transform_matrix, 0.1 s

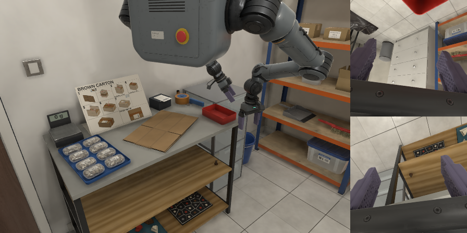R 388 -158 108, 0 0 -100, -86 50 0, 94. L 587 10 163, 18 -55 -82, 95 31 0, 94. Base. Camera -741 -458 714, 74 50 -44, 55 -84 -3
right matrix: -0.502 -0.865 -0.002 0.388 -0.865 0.502 0.003 -0.158 -0.002 0.003 -1.000 0.108; gripper: 0.094
left matrix: -0.253 0.951 0.178 0.587 0.779 0.309 -0.546 0.010 -0.574 0.000 -0.819 0.163; gripper: 0.094
base: 0.000 0.000 0.000

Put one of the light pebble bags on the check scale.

right matrix: -0.502 -0.865 -0.002 0.387 -0.865 0.502 0.003 -0.158 -0.002 0.003 -1.000 0.108
left matrix: -0.253 0.951 0.177 0.587 0.778 0.309 -0.547 0.010 -0.575 0.000 -0.818 0.163
base: -0.013 -0.004 0.120
